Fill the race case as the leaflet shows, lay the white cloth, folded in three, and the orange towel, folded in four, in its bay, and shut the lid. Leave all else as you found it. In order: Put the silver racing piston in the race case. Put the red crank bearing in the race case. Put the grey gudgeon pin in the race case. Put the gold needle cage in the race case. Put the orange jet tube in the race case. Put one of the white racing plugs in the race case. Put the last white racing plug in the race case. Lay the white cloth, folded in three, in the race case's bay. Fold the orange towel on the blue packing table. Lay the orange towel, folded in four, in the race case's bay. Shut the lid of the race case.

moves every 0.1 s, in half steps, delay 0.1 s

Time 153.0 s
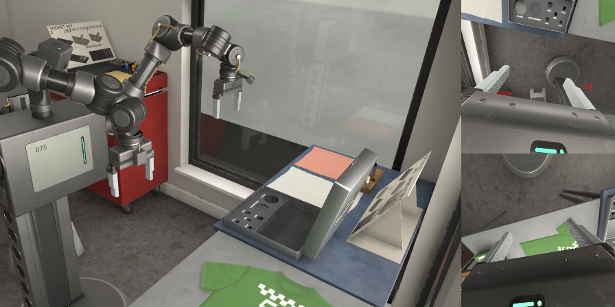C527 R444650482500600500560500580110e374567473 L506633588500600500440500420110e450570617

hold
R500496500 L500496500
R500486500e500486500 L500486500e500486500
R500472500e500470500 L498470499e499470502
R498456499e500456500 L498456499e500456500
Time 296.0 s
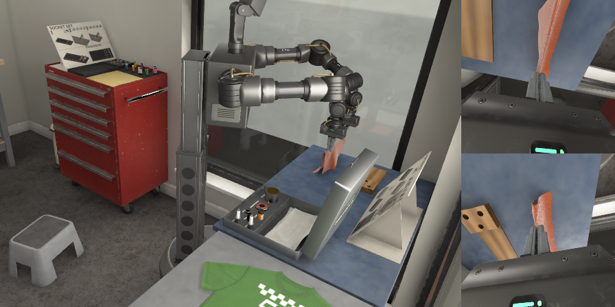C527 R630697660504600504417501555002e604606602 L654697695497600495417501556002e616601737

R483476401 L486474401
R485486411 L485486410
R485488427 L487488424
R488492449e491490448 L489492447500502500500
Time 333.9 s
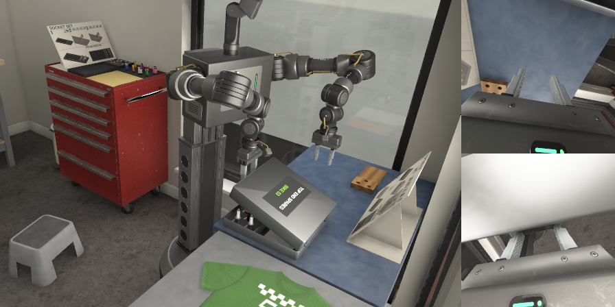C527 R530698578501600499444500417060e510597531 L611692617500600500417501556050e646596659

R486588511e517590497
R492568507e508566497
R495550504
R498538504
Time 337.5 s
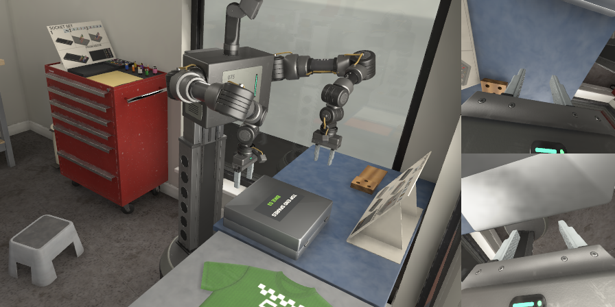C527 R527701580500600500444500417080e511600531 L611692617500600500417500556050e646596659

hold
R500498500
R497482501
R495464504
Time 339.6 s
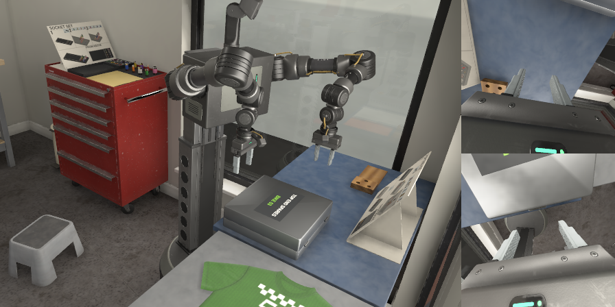C527 R525686582500600500444500417080e509576538 L611692617500600500417500556050e646596659

hold
hold
hold
hold
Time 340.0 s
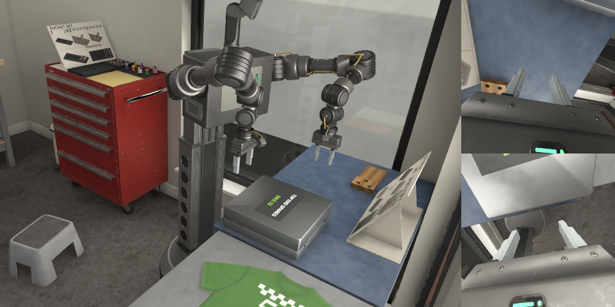C527 R525686582500600500444500417080e509576538 L611692617500600500417500556050e646596659

hold
hold
hold
hold
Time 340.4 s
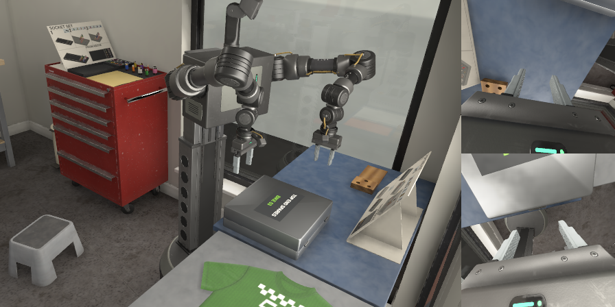C527 R525686582500600500444500417080e509576538 L611692617500600500417500556050e646596659

done
